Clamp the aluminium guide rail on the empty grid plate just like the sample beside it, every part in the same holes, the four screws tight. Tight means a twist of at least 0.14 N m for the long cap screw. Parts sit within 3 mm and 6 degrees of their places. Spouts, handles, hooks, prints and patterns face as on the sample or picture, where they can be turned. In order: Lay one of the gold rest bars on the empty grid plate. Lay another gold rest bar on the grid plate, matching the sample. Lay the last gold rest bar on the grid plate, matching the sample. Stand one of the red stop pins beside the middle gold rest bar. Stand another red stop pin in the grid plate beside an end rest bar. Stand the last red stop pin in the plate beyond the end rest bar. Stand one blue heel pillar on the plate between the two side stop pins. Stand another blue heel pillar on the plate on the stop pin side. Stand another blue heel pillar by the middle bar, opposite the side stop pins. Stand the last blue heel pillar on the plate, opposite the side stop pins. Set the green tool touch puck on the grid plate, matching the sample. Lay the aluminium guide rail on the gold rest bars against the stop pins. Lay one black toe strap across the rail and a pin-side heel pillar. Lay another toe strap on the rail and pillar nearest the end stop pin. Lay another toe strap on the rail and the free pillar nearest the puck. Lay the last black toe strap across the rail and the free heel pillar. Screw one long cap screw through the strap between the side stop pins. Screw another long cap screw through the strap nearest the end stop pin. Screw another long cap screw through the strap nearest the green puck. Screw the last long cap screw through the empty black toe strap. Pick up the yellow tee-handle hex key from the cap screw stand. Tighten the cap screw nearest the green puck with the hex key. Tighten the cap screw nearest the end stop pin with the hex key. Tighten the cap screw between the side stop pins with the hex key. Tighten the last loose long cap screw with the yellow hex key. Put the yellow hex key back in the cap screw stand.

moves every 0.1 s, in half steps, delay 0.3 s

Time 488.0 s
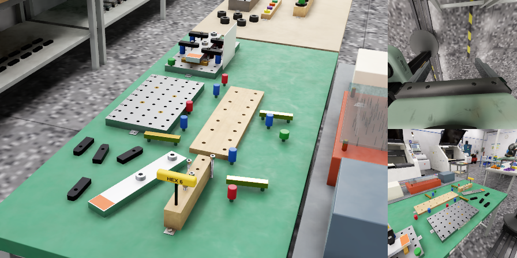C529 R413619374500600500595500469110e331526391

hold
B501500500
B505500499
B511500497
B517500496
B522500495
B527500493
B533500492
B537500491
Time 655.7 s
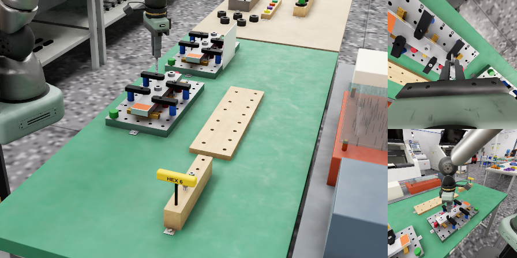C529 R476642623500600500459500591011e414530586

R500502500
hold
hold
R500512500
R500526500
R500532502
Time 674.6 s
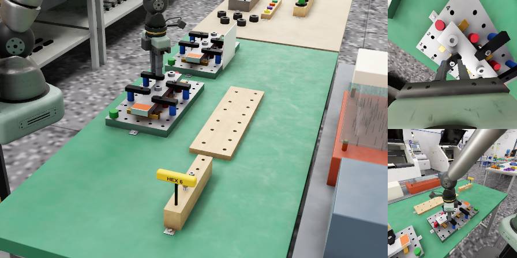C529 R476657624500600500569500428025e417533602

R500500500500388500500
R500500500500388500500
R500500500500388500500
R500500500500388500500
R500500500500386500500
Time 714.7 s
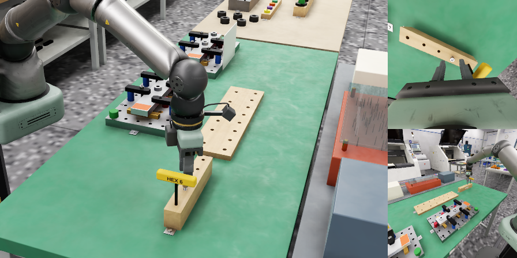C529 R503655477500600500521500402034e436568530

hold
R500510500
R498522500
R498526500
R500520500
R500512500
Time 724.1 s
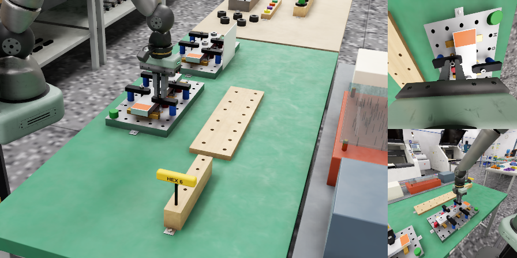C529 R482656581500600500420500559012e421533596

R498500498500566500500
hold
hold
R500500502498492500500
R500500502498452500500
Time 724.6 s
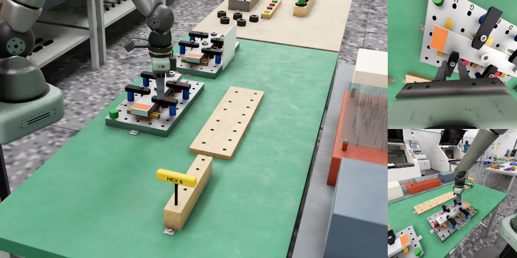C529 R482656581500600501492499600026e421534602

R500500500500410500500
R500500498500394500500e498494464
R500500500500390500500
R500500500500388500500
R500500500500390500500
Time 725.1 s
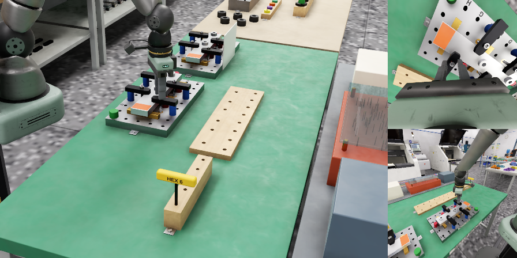C529 R482656581500600500448500585026e420533597

R500500500500390500500
R500500500500390500500
R500500500500390502500
R500498500500390502500
R500500500500390500500
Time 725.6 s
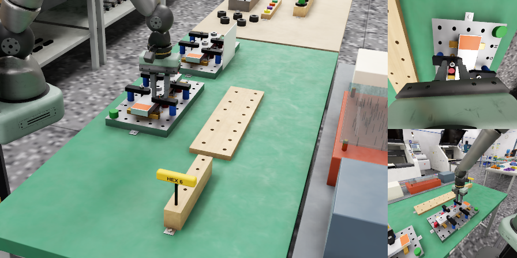C529 R482656581501600500400501496026e420532590

R500500500500390500500
R500500500500390500500
R500500500500390500500e498500469
R500500500500390500500
R500500500500388502500
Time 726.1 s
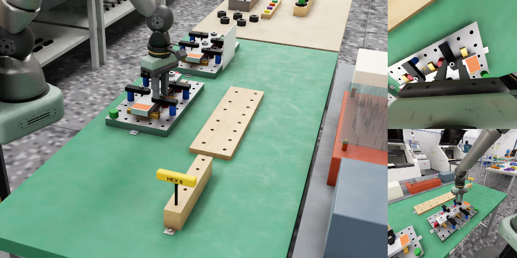C529 R482656581500600500455500411026e419532584

R500500500500390502500
R500500500500390500500
R500500500500390500500
R500500500500390500500
R500500500502390500500
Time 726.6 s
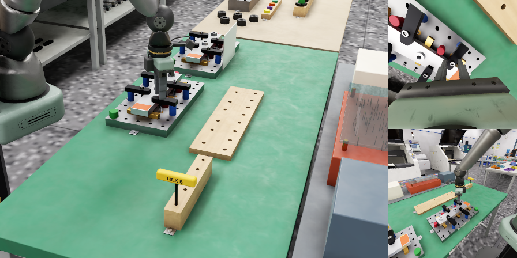C529 R482656581500600500556500417026e419533577

R500500500500390500500
R500500500500388500500e498506468
R498500500500388500500
R500500498500390500500
R500500502500398500474
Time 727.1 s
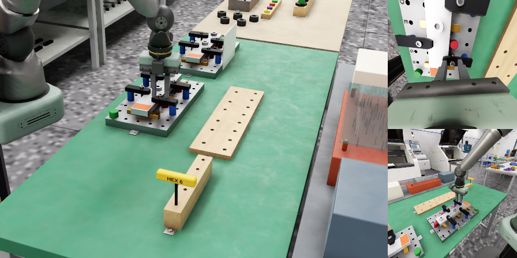C529 R482656581500600500600500509026e419534570

R500500500500438500500
R500500500500480500500
hold
hold
hold
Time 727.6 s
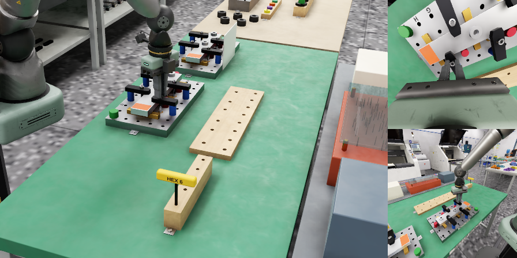C529 R482656581500600500562500579012e419535564

R500500500500548500500
R500500500500594500500
R500500500500608500500
R500500500500610500500
R500500500500612500500
R500500500500610500500e500496520
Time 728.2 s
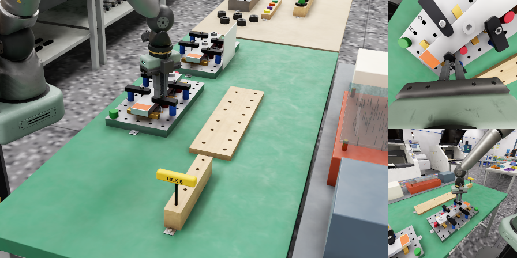C529 R482656581500600500590500543012e419534569

R500500500500610500500
R500500500500612500500
R500500500500610500500
R500500500500610500500
R500500500500610500500
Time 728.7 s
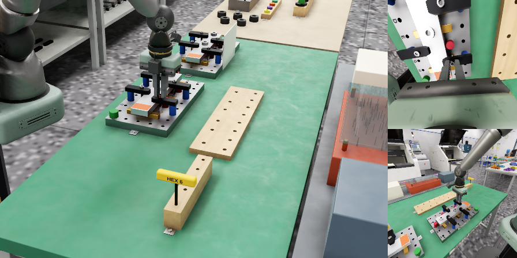C529 R482656581500600500581500442012e419533576

R500500500500610500500
R500500500500610500500
R500500500500610500500
R500500500500610500500e502500516
R500500500500610500500
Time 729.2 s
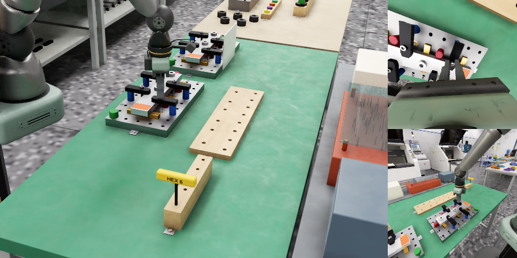C529 R482656581500600500489500401012e419532583

R500500498500612500500
R500500498500612500500
R500500500500610500500
R500500500500610500500
R500500500500610500500
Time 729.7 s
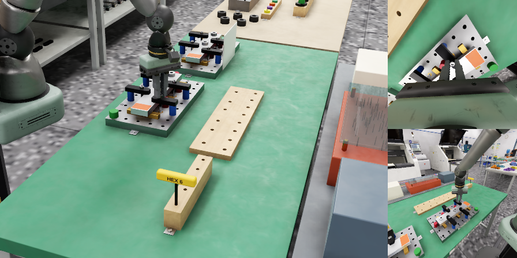C529 R482656581500600500408500462012e420532589

R500500498500610500500
R500500498500610500500e504504521
R500500500500612500500
R500500500500610500500
R500500500500602500514
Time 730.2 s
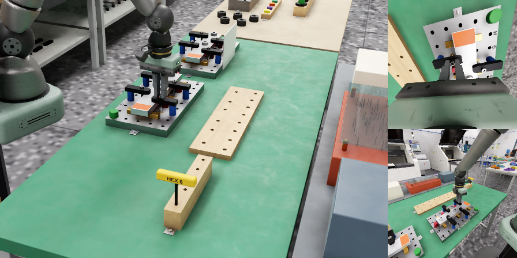C529 R482656581500600500421500562012e420533596

R500500500500564500500
hold
hold
R498500500500492500500
R498500500500452500500
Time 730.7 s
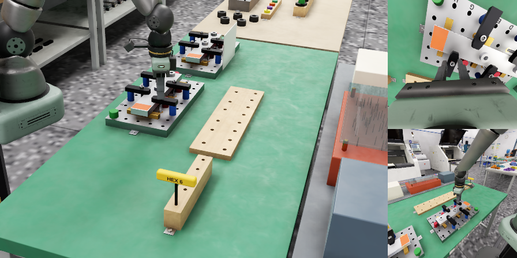C529 R482656581500600500492500600026e421534602

R500500500500410500500
R500500498500392500500
R500500500500388500500
R500500500500388500500e498496468
R502500500500388500500
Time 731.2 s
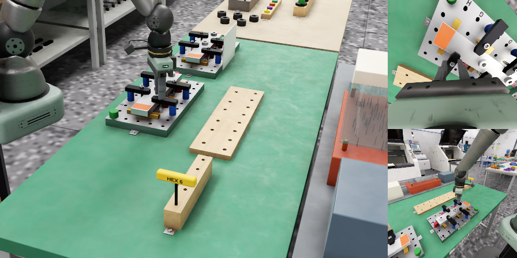C529 R482656581500600500448500585026e420533598

R500500500500390500500
R500500500500390500500
R500500500500388502500
R500500500500388502500
R500500500500388500500
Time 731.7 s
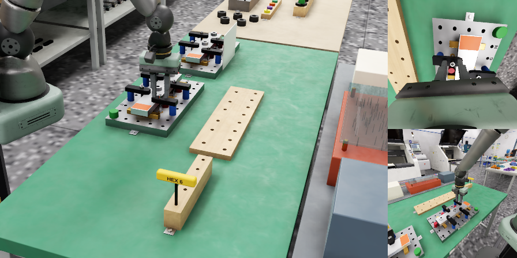C529 R482656581501600500400501495026e420533590

R500500500500390500500
R500500500500390500500e498500469
R500500500500388500500
R500500498500388500500
R500500502500388500500
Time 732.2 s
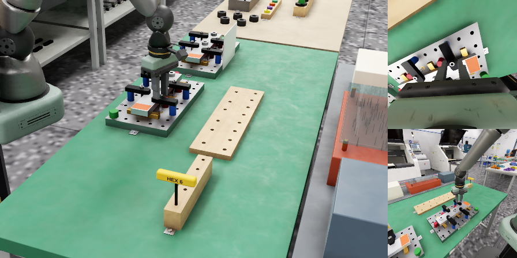C529 R482656581500600500457500410026e420532584

R500500500500390500500
R498500500500390500500
R500500500500388502500
R500500500500388502500
R500500500500390500500
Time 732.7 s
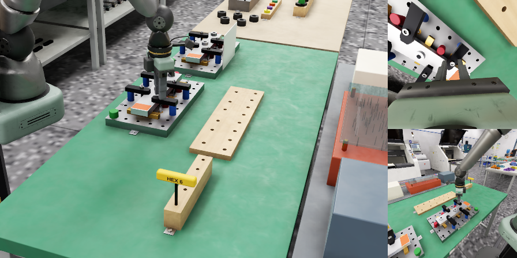C529 R482656581500600500559500419026e419533577

R500500500500390498500e498504468
R500500500500388500500
R500500498500388500500
R500500500500388500500
R500500500500396500474
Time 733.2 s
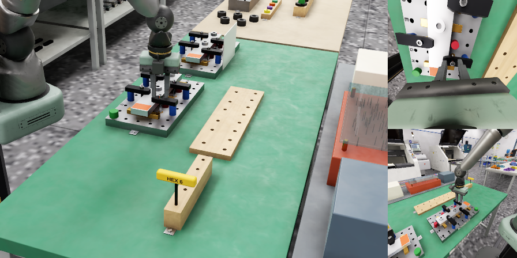C529 R482656581500600500599500513026e419534569

R500500500500436500500
R500500500
hold
hold
hold
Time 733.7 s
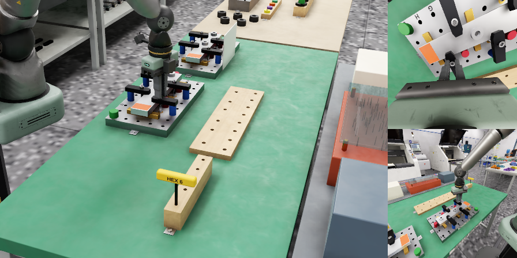C529 R482656581500600500558500582012e419535564

R498500500500548500500
R498500500500596500500
R498500500500612500500
R498500500500612500500
R500500500500614500500
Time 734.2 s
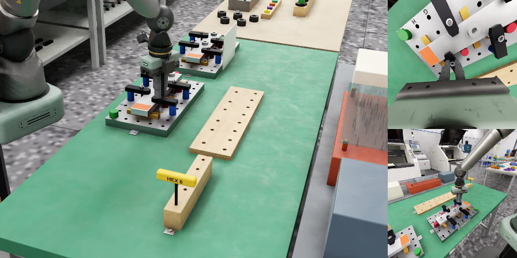C529 R482656581500600500582500557012e419534567

R500500500500614500500e502498520
R500500500500612500500
R500500500500612500500
R500500500500612500500
R500500500500612500500
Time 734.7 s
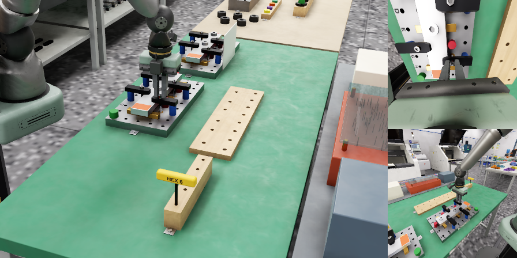C529 R482656581500600500589500454012e419533574

R500500500500612500500
R500500500500610500500
R500500500500610500500
R500500500500612500500
R500500498500612500500
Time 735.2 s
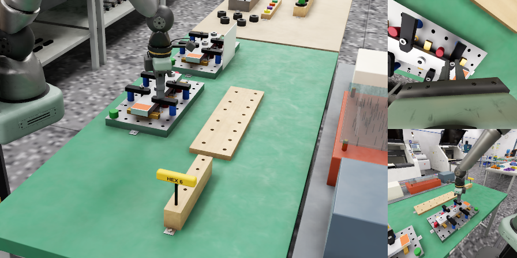C529 R482656581500600500502500400012e420532582

R500500498500612500500
R500500498500612500500e502500518
R500500498500612500500
R500500498500612500500
R500500498500610500500
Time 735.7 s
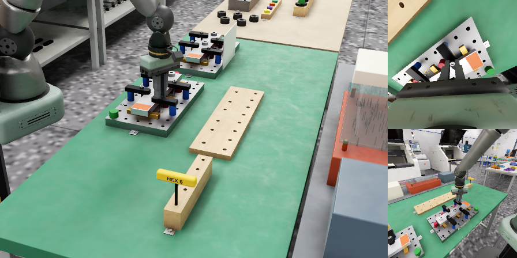C529 R482657581500600500413500451012e420532588

R500500498498610500500
R500500498498612500500
R498500498500612500500e502504520
R498500498500610500500
R498500498500612500500
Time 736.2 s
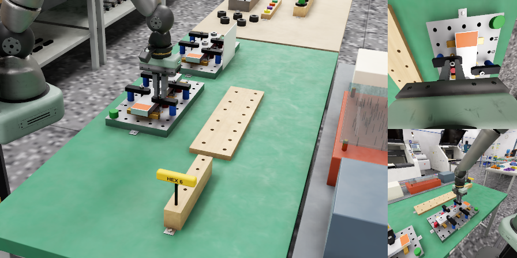C529 R482657581500600500415500553012e421533595

R498500498500604502514
R498500500500564502500
hold
hold
hold
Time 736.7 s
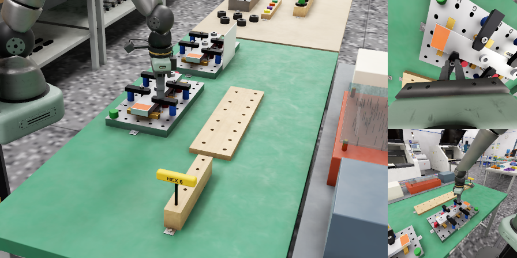C529 R482657581500600500491500600012e421534602

hold
R500502500498492500500
R500502500500452500500
R500500500500408500500
R502500498500392500500
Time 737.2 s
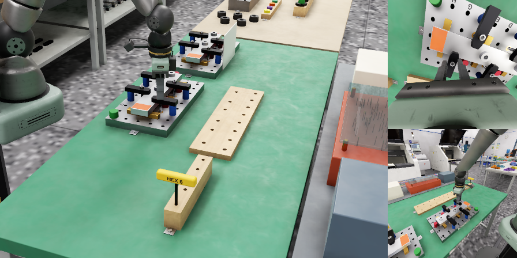C529 R482657581500600500489500599026e421534602

R500500502500388500500
R500500500500388500500e496494465
R500498500500388500500
R500498500500388500500
R500500500500388500500
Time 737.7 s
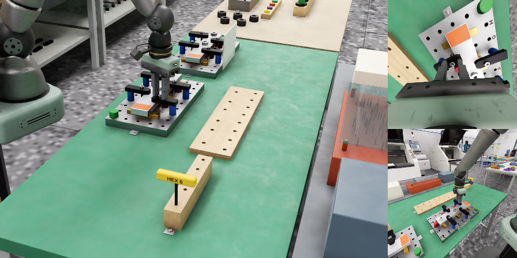C529 R482657581500600499411500546026e421533594

R500500500500388500500
R500500500500388500500
R500500500500388502500
R500502500500388502500
R500502500502388500500
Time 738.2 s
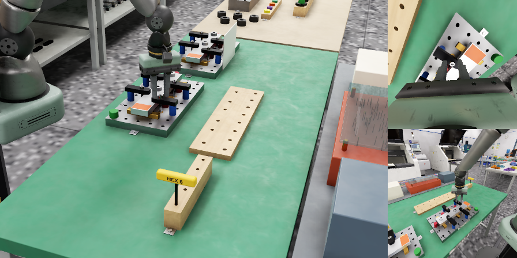C529 R482657581501600500418500443026e420532588

R500500500500388500500
R500500500500388500500e497502471
R500500500500388500500
R500500498500388500500
R500500502500388500500
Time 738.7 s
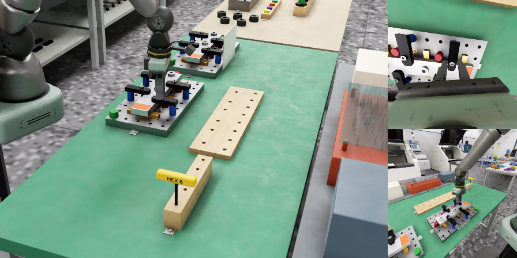C529 R482657581500600500511500401026e420533581

R500500500500388500500
R500500500500388500500
R500500500500388500500
R500500500500388500500e500504466
R500500500500388500500
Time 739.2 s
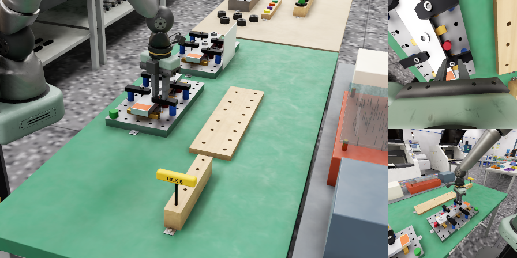C529 R482657581500600500593500463026e419533574

R500500500500388500500
R500500500500388500500
R500500500500396500475
R500500500500436500500
R500500500500478500500
